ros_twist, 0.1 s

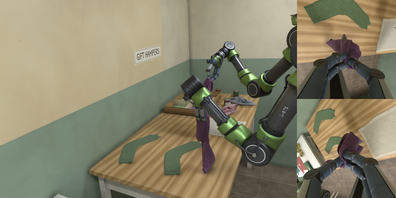R 560 -414 1152, 20 41 -89, -39 -80 -46, 0, tips 0 -14 142, 12 0 144, -12 -1 146. L 483 -1 1055, -1 -29 -96, -5 -96 29, 0, tips 0 10 144, 12 -5 146, -12 -4 146. Base. Camera 163 1040 1500, 49 -82 -29, -87 -49 -8

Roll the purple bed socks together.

right_twist: {linear: {x: 0.000, y: 0.000, z: 0.000}, angular: {x: 0.00, y: 0.00, z: 0.00}}
right_gripper: {position: 0.000}
right_thumb: {thumb_x: 0.000, thumb_y: 0.000, thumb_z: 0.000}
right_index: {index_x: 0.000, index_y: 0.000, index_z: 0.000}
right_middle: {middle_x: 0.000, middle_y: 0.000, middle_z: 0.000}
left_twist: {linear: {x: 0.021, y: 0.123, z: 0.094}, angular: {x: -0.12, y: -0.02, z: 0.31}}
left_gripper: {position: 0.000}
left_thumb: {thumb_x: 0.000, thumb_y: 0.000, thumb_z: 0.000}
left_index: {index_x: 0.000, index_y: 0.000, index_z: 0.000}
left_middle: {middle_x: 0.000, middle_y: 0.000, middle_z: 0.000}
cmd_vel: {linear: {x: 0.000, y: 0.000}, angular: {z: 0.00}}
